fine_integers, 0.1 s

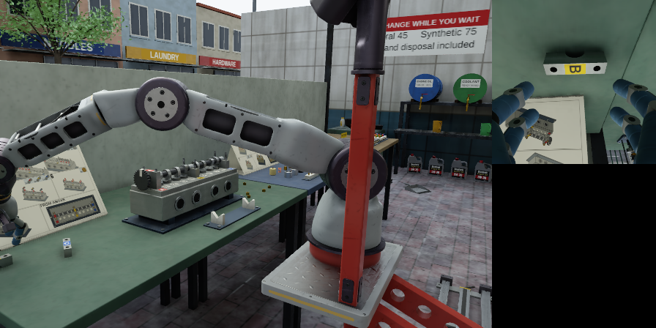R 1038 421 62, 48 -2 -88, 3 100 0, 91, tips 18 -53 147, 18 53 147, -18 53 147, -18 -53 146. Base. Camera 63 796 441, 52 -83 -20, -85 -53 2
103823,42096,6222,363,26438,-154,9056,1837,-5348,14656,1842,5308,14692,-1842,5276,14679,-1842,-5279,14648,0,0,0

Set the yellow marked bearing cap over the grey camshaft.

103684,42122,5760,388,26433,-153,9010,1837,-5380,14658,1842,5327,14695,-1842,5307,14677,-1842,-5269,14659,1,23,0
